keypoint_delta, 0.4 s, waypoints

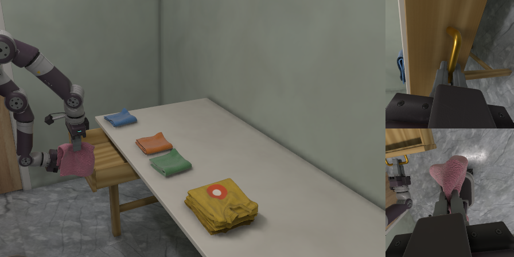R -416 706 1340, -12 97 22, 48 25 -84, 10. L -531 962 1657, 82 35 45, -30 94 -17, 12. Base. Camera 1648, 1 42 91, 100 -3 0

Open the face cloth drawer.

R500500500502501496497498503 L481499490504489502497511498 B500500500
